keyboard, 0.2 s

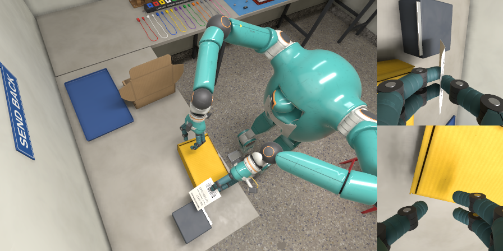R 47 810 368, -11 97 -23, 72 -8 -69, 30, tips 0 -24 145, 12 23 147, -12 23 147. L 134 781 174, -70 63 -34, -56 -78 -28, 0, tips 0 8 145, 12 -5 146, -12 -5 146. Base. Camera 956, 4 88 48, 100 -5 0

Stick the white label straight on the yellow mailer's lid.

L> d16 r2 w40 e1
